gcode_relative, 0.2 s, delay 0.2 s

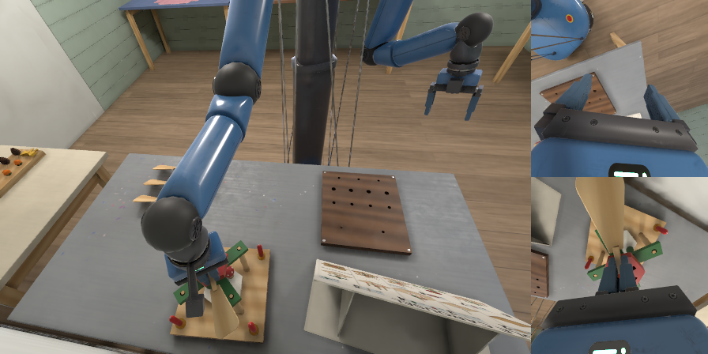R 639 -467 210, -4 -1 -100, 24 -97 0, 9. L 310 287 233, 19 6 -98, 73 66 18, 94. Base. Camera 845 -347 721, -65 6 -76, 19 98 -8

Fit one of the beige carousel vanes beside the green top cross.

T1 G91 G1 X-0.8 Y0.4 Z-3.5 A0.0 B0.0 C0.0 S0.3
